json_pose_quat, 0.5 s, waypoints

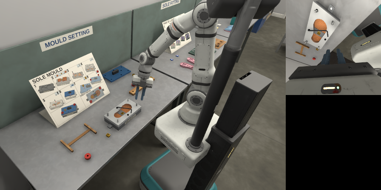R 303 198 165, -18 33 -93, -63 -76 -14, 22. Base. Camera -324 750 885, 56 -52 -64, -64 -77 6
{"arm": {"position": [0.303, 0.198, 0.165], "rotation": [0.127, -0.928, 0.321, 0.143], "gripper": 0.022}, "base": [0.000, 0.000, 0.000]}

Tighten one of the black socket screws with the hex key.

{"arm": {"position": [0.365, 0.264, 0.180], "rotation": [0.034, -0.998, 0.048, 0.027]}}
